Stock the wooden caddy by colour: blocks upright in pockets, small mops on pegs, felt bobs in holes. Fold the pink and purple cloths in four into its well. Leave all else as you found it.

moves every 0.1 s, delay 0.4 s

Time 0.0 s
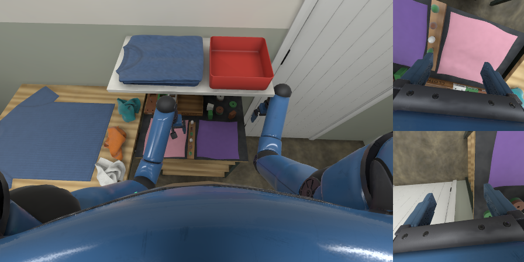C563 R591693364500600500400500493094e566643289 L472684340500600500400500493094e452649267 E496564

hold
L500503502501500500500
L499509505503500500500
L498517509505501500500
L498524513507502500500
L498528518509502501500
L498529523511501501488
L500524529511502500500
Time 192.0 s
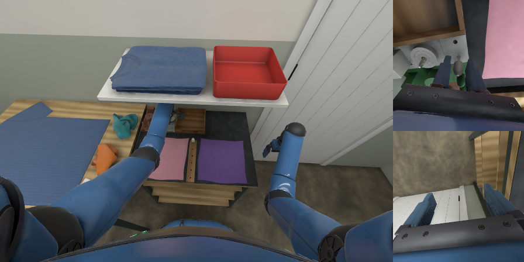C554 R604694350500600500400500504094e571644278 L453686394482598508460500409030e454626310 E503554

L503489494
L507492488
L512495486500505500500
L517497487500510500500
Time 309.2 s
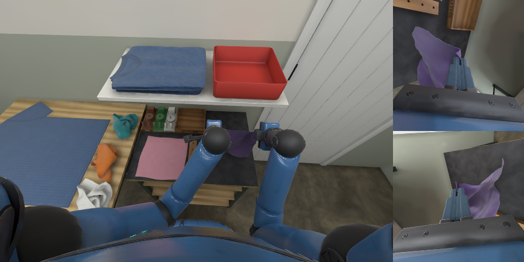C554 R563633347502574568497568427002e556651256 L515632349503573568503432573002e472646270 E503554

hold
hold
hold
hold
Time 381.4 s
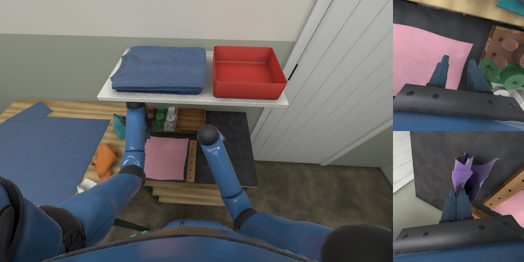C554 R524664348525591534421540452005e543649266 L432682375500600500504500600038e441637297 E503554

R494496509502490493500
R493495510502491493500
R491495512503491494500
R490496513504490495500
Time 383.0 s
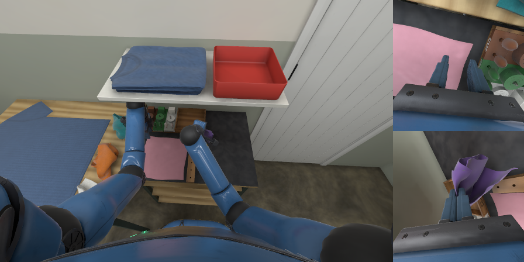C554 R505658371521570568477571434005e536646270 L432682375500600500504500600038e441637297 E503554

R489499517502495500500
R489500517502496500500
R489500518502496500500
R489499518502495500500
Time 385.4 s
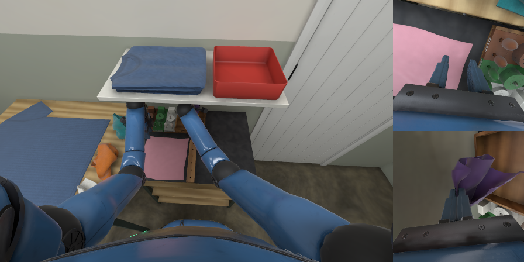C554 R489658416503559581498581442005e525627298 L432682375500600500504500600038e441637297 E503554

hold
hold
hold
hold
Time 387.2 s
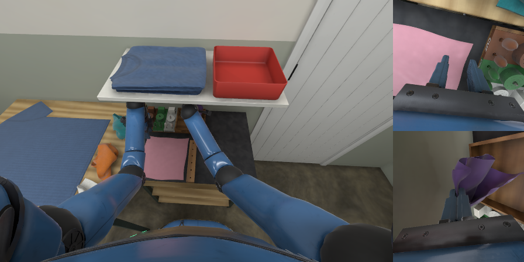C554 R493660412503560580498580440005e528631295 L432682375500600500504500600038e441637297 E503554

R502507499
R500503501
R499501503499500500500
R497500506
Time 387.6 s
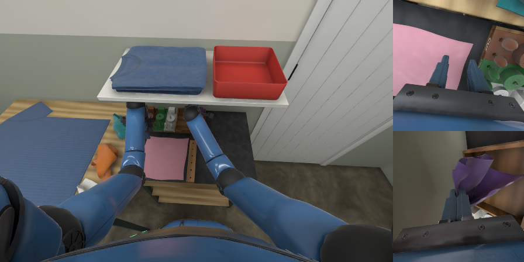C554 R496664411503562579497579438005e530633293 L432682375500600500504500600038e441637297 E503554

R496500508
R496500509
R496501509
R496500509
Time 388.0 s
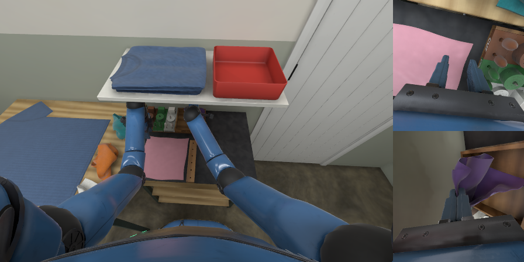C554 R496665412503562578497578438005e530633294 L432682375500600500504500600038e441637297 E503554

R496500509
R496500509
R497501509
R497500509
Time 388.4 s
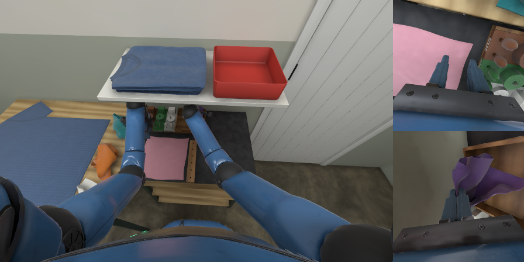C554 R494666416503562578497578438005e528629297 L432682375500600500504500600038e441637297 E503554

R496500508
R496500509
R496501509
R497500507
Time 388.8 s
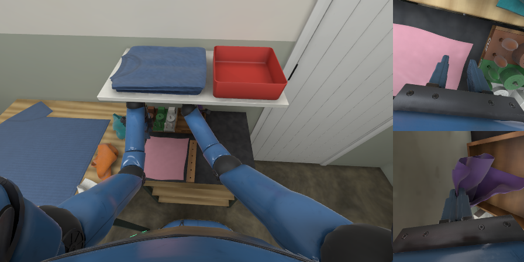C554 R493667420503563578497578438005e526624302 L432682375500600500504500600038e441637297 E503554

R498499504
R499500502
hold
hold
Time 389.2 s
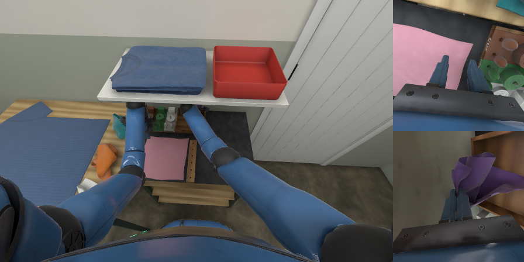C554 R491667424503562578497578438005e524619306 L432682375500600500504500600038e441637297 E503554

hold
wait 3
R500502499
R500505499
R500508497499500500500
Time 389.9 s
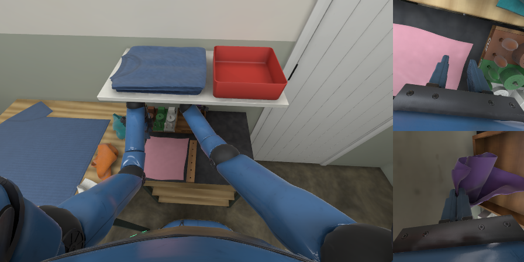C554 R490667425503562578497578438005e523617308 L432682375500600500504500600038e441637297 E503554

R500509496498500500500
R499509493497500500500
R499508491496500500500
R499508490496500500500
R499507490497499500500
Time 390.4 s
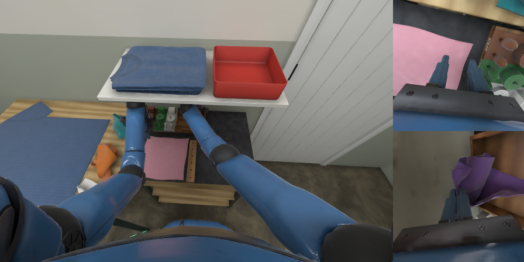C554 R490670424503563577497577437005e523617308 L432682375500600500504500600038e441637297 E503554

R498507491497500500500
R499508491497500500500
R499508491497500500500
R499508491497500500500
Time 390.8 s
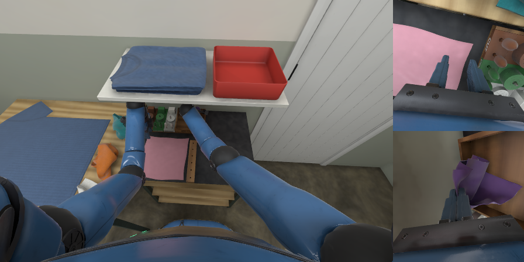C554 R490673420503567574497574433005e523618307 L432682375500600500504500600038e441637297 E503554

R499508491496500500500
R499509491496500501500
R499508491497500501500
R499508491497500500500
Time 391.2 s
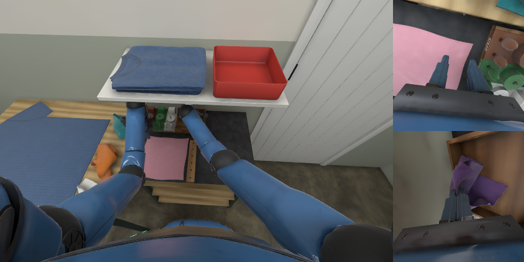C554 R490677416503570571497571430005e524620305 L432682375500600500504500600038e441637297 E503554

R499508491497500500500
R499508491496500500500
R499508491496500500500
R499508491497500500500
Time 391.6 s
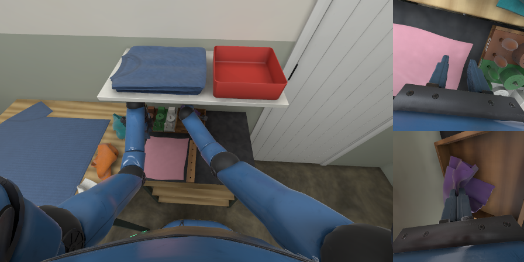C554 R489681412503574567497567426005e524622303 L432682375500600500504500600038e441637297 E503554

R499509491497500500500
R499509491496500500500
R499508491496500500500
R499508491496500500500
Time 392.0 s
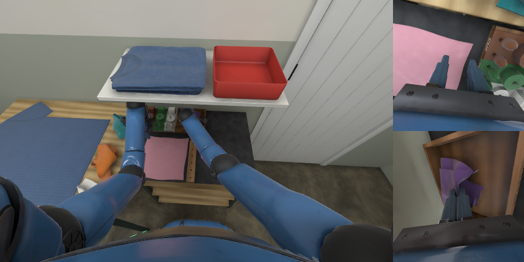C554 R489684409503577563497564423005e524623302 L432682375500600500504500600038e441637297 E503554

R499507493497500501500
R500505495498500501500
R500502498499500500490
hold
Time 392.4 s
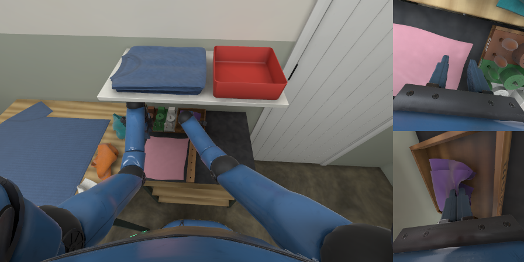C554 R488688405503580559497559420005e524624301 L432682375500600500504500600038e441637297 E503554

hold
hold
hold
hold
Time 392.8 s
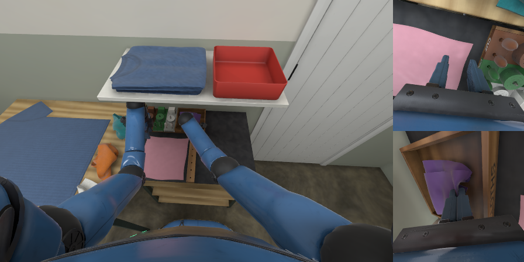C554 R488690403502582557496557418005e524624301 L432682375500600500504500600038e441637297 E503554

hold
R500500498498500500500
R500500497497500500500
R500500496496500500500
R500500496496500500500
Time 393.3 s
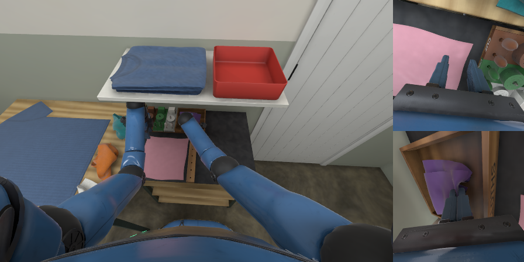C554 R488690403502582557496557418005e524624301 L432682375500600500504500600038e441637297 E503554

R500500496496500500500
R500501497496500500500
hold
R501500499
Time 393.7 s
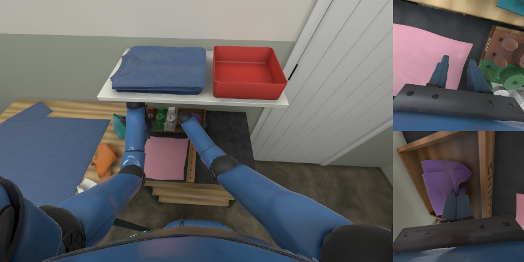C554 R488690401502585553496553415005e524624301 L432682375500600500504500600038e441637297 E503554

hold
hold
R500500499500500500514
R500500499500500500511
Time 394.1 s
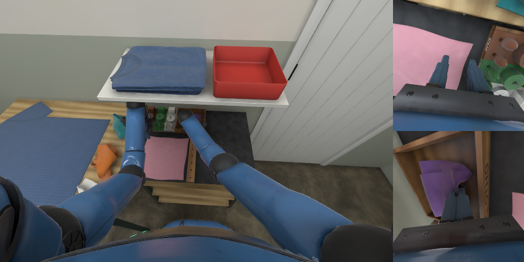C554 R488691401502587549496549413005e523622303 L432682375500600500504500600038e441637297 E503554

hold
R500499500
hold
hold
hold
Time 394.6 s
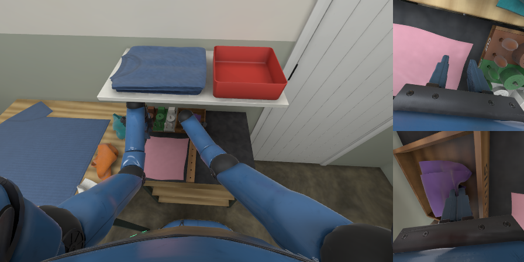C554 R488691400502587550496550413006e523623302 L432682375500600500504500600038e441637297 E503554

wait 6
R500497499
R500495497
R499494496
R500495496
R500494497
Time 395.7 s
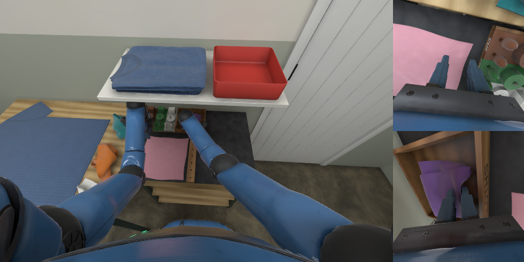C554 R488690400502587549496549413016e524623302 L432682375500600500504500600038e441637297 E503554

R500494497
R500494497
R500494497
R499494497
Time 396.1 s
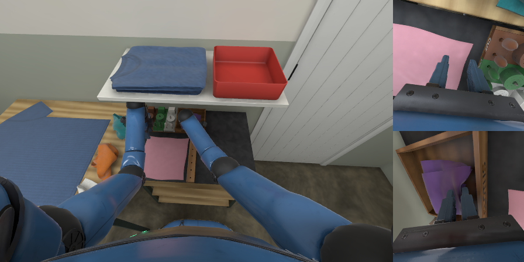C554 R488688399502587549496550413016e524625301 L432682375500600500504500600038e441637297 E503554

R499494497
R500494497
R500494497499500500500
R500492496498500500500
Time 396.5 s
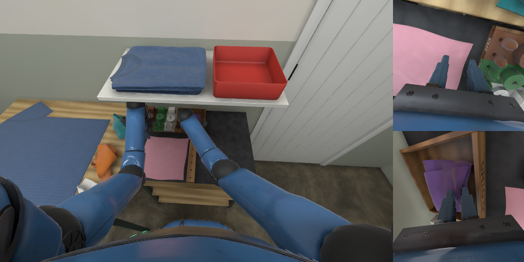C554 R488686398502587549496550413016e525626299 L432682375500600500504500600038e441637297 E503554

R500490496498500501500
R500491495498500500500
R501491495498500500500
R500490495498500500500
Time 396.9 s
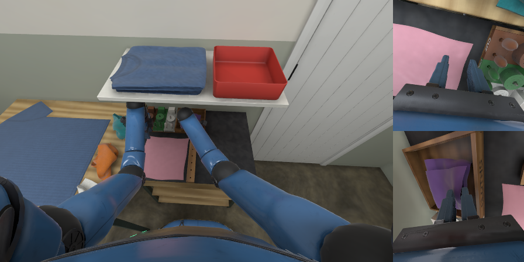C554 R488682396502588548497548413016e525627298 L432682375500600500504500600038e441637297 E503554

R500490496498500500500
R499492496498500500500
R500493497498500500500
R500496498
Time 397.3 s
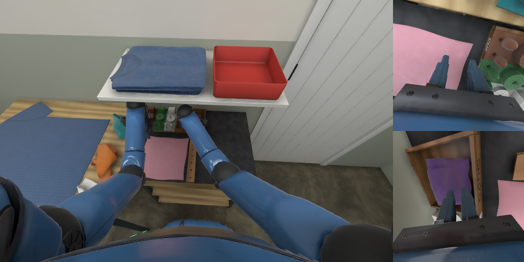C554 R488679394502589546496546411016e525628297 L432682375500600500504500600038e441637297 E503554

hold
hold
R504499497499500500500 L504496500503500500500
R508499494498500500500 L508493501506500500500
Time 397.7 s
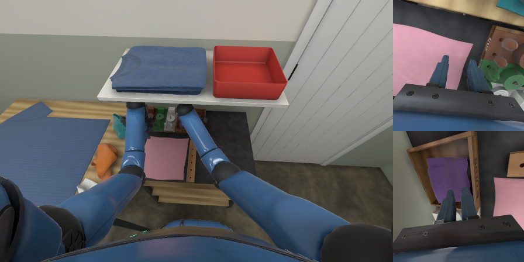C554 R488676393502590543496543410016e525628297 L432682375500600500504500600038e441637297 E503554

R512500490497500500500 L513490501510500499500
R514500487496500501500 L517486501512500499500
R517500484495500501500 L521484502514500499500
R520500484495500500500 L524484504516500499494
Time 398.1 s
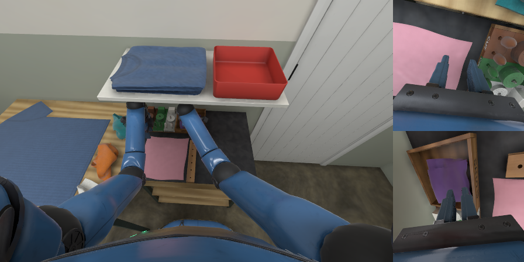C554 R489675392502591542496542410016e526628297 L433681375500600503504497600038e442638296 E503554

R520501484494500500500 L527488506515500499500
R520502484494500500507 L529492508513500499485
R521504485494500500500 L530496510511500500500
R521506486493500500512 L530498512510500500481
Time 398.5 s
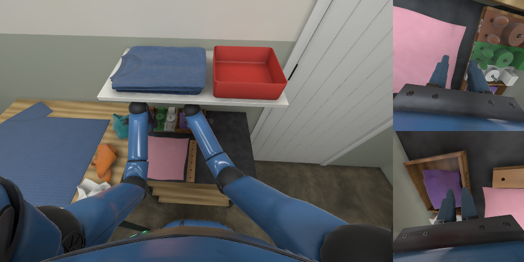C554 R496675386501593537496537407016e529632294 L441675376501597522504478597038e444642289 E503554

R519506488494500500500 L530499512509500499500
R517505489494500500509 L529500513509500499494
R514504491495500500500 L527501516510500499500
R509503494497500500500 L524501519509500499500
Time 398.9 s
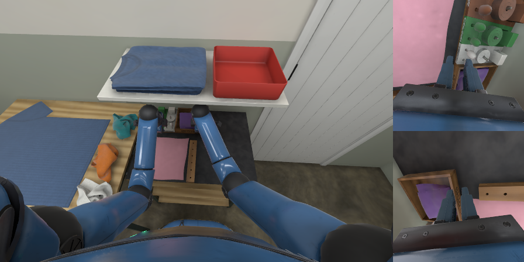C554 R505677379501596528496528404016e534636291 L454671380501591540503460591016e449645282 E503554

R505502497 L520502523506500500500
L516503526504500500500
R500500500 L513504528503500500500
L510505529503500500500
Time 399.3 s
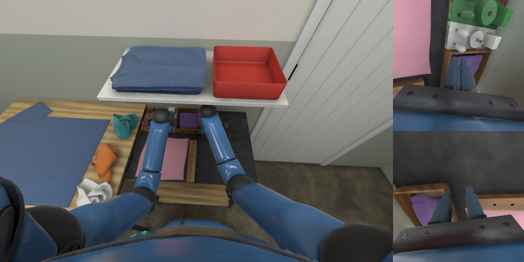C554 R512679375501598521497521402030e538637290 L466672387502585553503447585005e452646281 E503554

L508506529
L507507528502500499500
L505509528
L503511527500500500500
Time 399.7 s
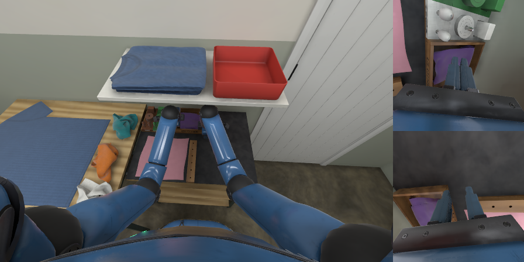C554 R512679375501598520496520402030e538638289 L473674399502582558503442582005e455643287 E503554

L501511525
L500511522499500500500
L500509517
L500506511
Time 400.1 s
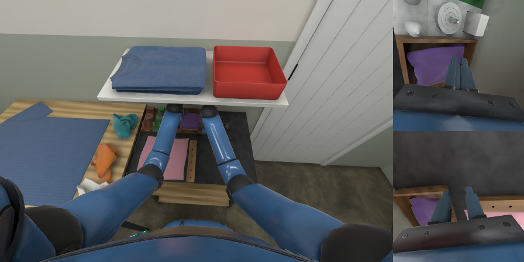C554 R512679375501598520496520402030e538638289 L476678412502580559503441580005e458637297 E503554

L500503505
hold
hold
hold
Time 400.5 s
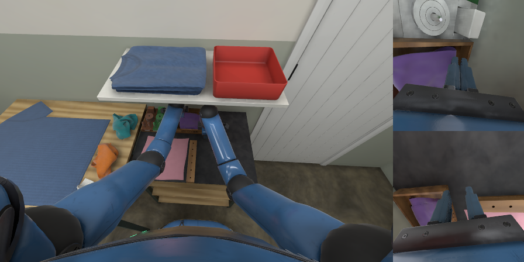C554 R512679375501598520496520402030e538638289 L476683421502581558503442581005e459628308 E503554

hold
L500502500
L500505501
L500506501
L500507501
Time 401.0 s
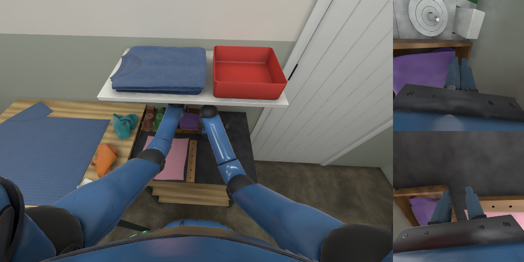C554 R512679375501598520496520402030e538638289 L476683421502581558503442581005e459627309 E503554

L500508502
L500508502
L500508502
L500508502
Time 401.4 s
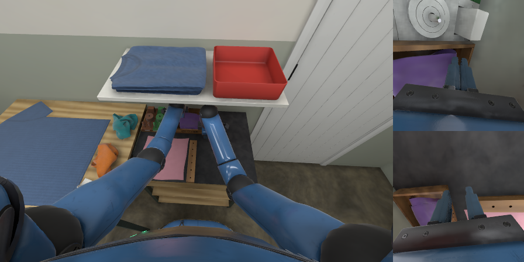C554 R512679375501598520496520402030e538638289 L476685422502581558503442581005e459626309 E503554

L500506502
L500505501
L500504501
L500503500
